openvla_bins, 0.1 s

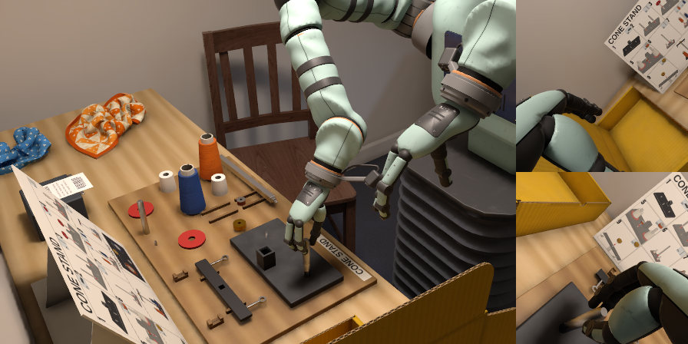R 87 128 980, 7 83 55, -78 39 -50, 12, tips 12 26 104, 20 51 105, 5 51 105. L 186 25 656, 7 84 54, 88 -30 36, 81, tips 13 10 103, 18 -89 104, 3 -90 105. Base. Camera 747, -6 -84 -54

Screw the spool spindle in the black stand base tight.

128 128 128 124 92 106 41 128 128 128 128 128 128 128 128 128 128 128 128 128 128 128 255 128 128 128 128 128 128 128 128 128 128 128 128
